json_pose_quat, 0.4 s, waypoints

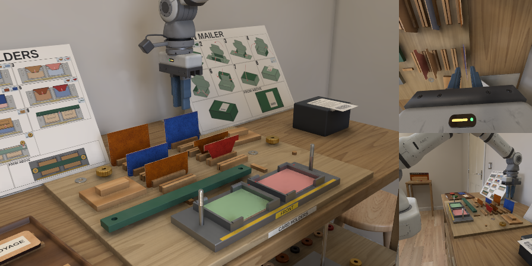R 719 -67 942, 0 0 -100, 98 -21 0, 22. Base. Camera 101 644 1191, 59 -74 -33, -79 -62 -2
{"arm": {"position": [0.719, -0.067, 0.942], "rotation": [0.001, 0.777, 0.630, -0.001], "gripper": 0.022}, "base": [0.000, 0.000, 0.000]}

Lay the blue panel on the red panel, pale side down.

{"arm": {"position": [0.716, -0.065, 0.918], "rotation": [0.000, 0.777, 0.630, -0.003]}}
